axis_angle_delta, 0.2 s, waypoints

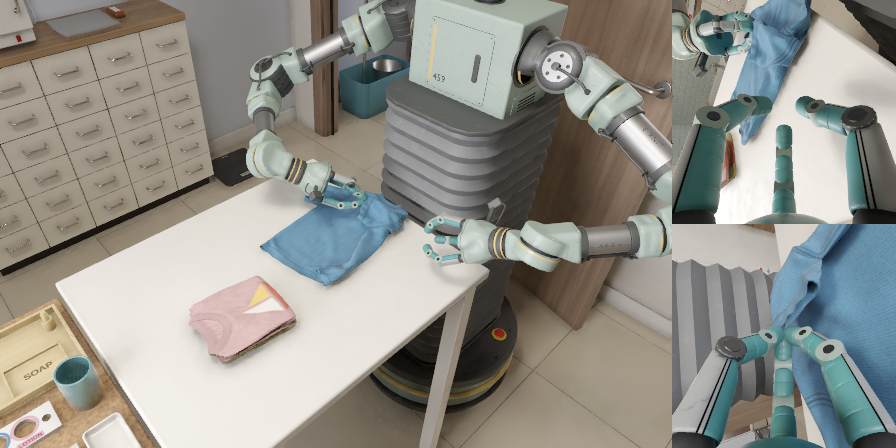R 339 -52 895, -63 66 -41, 5 -50 -87, 0, tips 0 -8 148, 5 5 149, -4 1 147. L 343 173 915, 8 -88 -47, -87 17 -46, 26, tips 0 21 147, 18 -11 146, -19 -11 147. Base. Camera 1034 640 1642, -51 -57 -65, -74 67 0

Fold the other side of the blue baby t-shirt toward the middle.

right position: 0.1 -0.6 -0.4; rotation: -0.89 0.38 0.26 0.3; gripper: 4.2; thumb: 0.0 2.8 -1.9; index: -3.5 -2.2 -3.3; middle: 3.2 -1.7 -2.9
left position: 0.0 -0.1 0.0; rotation: -0.98 0.19 0.07 0.6; gripper: 2.7; thumb: 0.0 0.0 0.0; index: 0.0 0.0 0.0; middle: 0.0 0.0 0.0
base: 0.0 0.0 0.0
